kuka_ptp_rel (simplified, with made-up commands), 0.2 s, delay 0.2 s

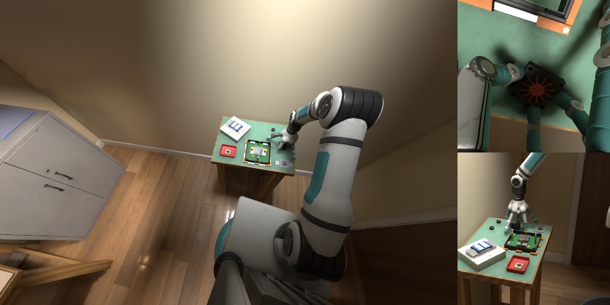R joints -4 49 94 0 36 34, 624 43 15, 0 0 -100, 87 -49 0, 49, tips 0 -31 147, 102 -33 138, 20 28 147, -19 26 147, -101 -33 139. Torso joints 704. Camera 7 208 834, 48 16 -86, 31 -95 0

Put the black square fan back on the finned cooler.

PTP_REL {A1 -1.57, A2 -3.04, A3 2.46, A4 -0.07, A5 0.65, A6 0.24}
GRIP(34.2)
SET_little({little_x 1.3, little_y 0.4, little_z 1.0})
